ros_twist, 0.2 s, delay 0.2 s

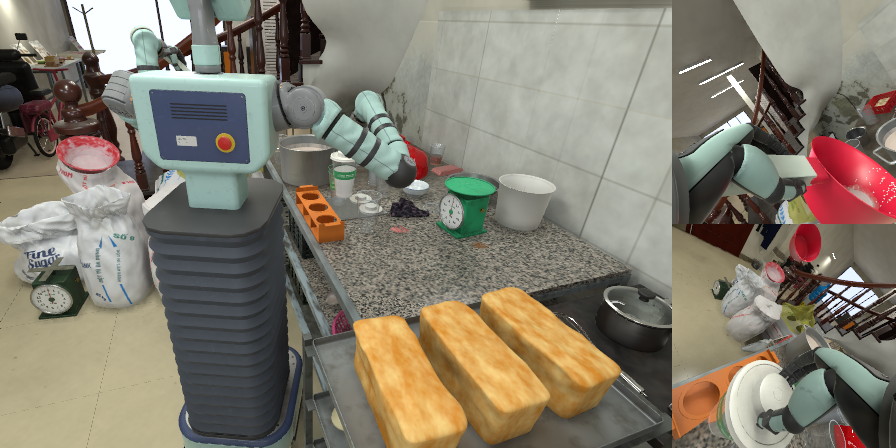R 321 -335 324, 0 -1 -100, 77 64 0, 43, tips 13 9 105, 18 65 106, 3 64 106. L 540 305 549, 47 -19 -86, -88 -6 -47, 27, tips 13 -18 105, 17 -57 106, 4 -58 105. Base. Camera -989 -380 731, 88 5 -47, 7 -100 3

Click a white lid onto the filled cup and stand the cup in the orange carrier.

right_twist: {linear: {x: -0.028, y: 0.092, z: -0.118}, angular: {x: 0.01, y: -0.02, z: 0.50}}
right_gripper: {position: 0.028}
right_thumb: {thumb_x: 0.000, thumb_y: 0.000, thumb_z: 0.000}
right_index: {index_x: 0.000, index_y: 0.000, index_z: 0.000}
right_middle: {middle_x: 0.000, middle_y: 0.000, middle_z: 0.000}
left_twist: {linear: {x: 0.001, y: 0.002, z: -0.001}, angular: {x: 0.00, y: 0.00, z: 0.00}}
left_gripper: {position: 0.012}
left_thumb: {thumb_x: 0.000, thumb_y: 0.000, thumb_z: 0.000}
left_index: {index_x: 0.000, index_y: 0.000, index_z: 0.000}
left_middle: {middle_x: 0.000, middle_y: 0.000, middle_z: 0.000}
cmd_vel: {linear: {x: 0.000, y: 0.000}, angular: {z: 0.00}}
